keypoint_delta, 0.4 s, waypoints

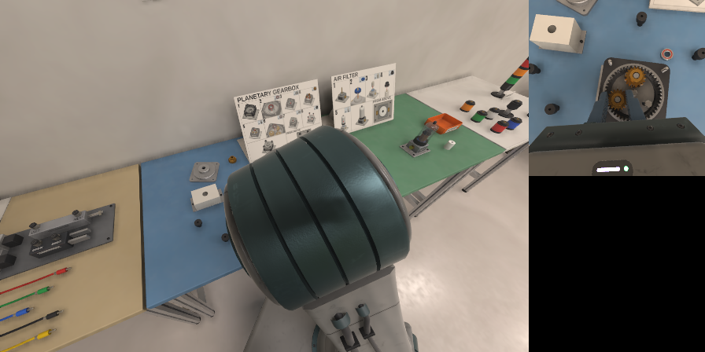R -8 586 387, -29 87 40, 81 0 59, 29. Base. Head 26 50. Camera 689, 0 77 64, 100 0 0

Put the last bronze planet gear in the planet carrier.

R500485502496500497504500502 B500500500
